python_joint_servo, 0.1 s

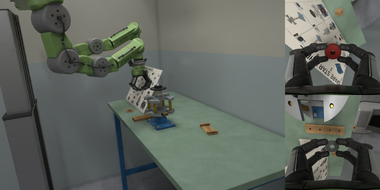R joints -30 8 54 47 128 138 -28, 509 56 177, 1 2 -100, -100 -10 -2, 17, tips 18 -17 130, 18 15 131, -18 15 131, -18 -16 131. L joints 14 19 70 24 60 -148 10, 585 327 279, 0 0 -100, -82 58 0, 24, tips 18 21 130, 18 -19 130, -18 -18 130, -18 20 130. Torso joints 790. Base. Camera 96 -1195 485, 31 92 -25, 94 -34 -8
right.servo_j([-0.532, 0.144, 0.943, 0.821, 2.229, 2.413, -0.481])
right.gripper.move(0.017)
right.move_thumb(0.018, -0.017, 0.130)
right.move_index(0.018, 0.015, 0.131)
right.move_middle(-0.018, 0.015, 0.131)
right.move_ring(-0.018, -0.016, 0.131)
left.servo_j([0.250, 0.326, 1.223, 0.416, 1.049, -2.580, 0.180])
left.gripper.move(0.024)
left.move_thumb(0.018, 0.021, 0.130)
left.move_index(0.018, -0.019, 0.130)
left.move_middle(-0.018, -0.018, 0.130)
left.move_ring(-0.018, 0.020, 0.130)
torso.move(0.790)
base.move(0.000, 0.000, 0.000)

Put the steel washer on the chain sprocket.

right.servo_j([-0.432, 0.133, 1.116, 0.724, 2.106, 2.570, -0.661])
right.gripper.move(0.002)
right.move_thumb(0.018, -0.014, 0.128)
right.move_index(0.018, 0.008, 0.127)
right.move_middle(-0.018, 0.008, 0.127)
right.move_ring(-0.018, -0.008, 0.127)
left.servo_j([0.250, 0.323, 1.227, 0.416, 1.049, -2.581, 0.182])
left.gripper.move(0.009)
left.move_thumb(0.018, 0.015, 0.127)
left.move_index(0.019, -0.010, 0.126)
left.move_middle(-0.017, -0.009, 0.126)
left.move_ring(-0.017, 0.011, 0.126)
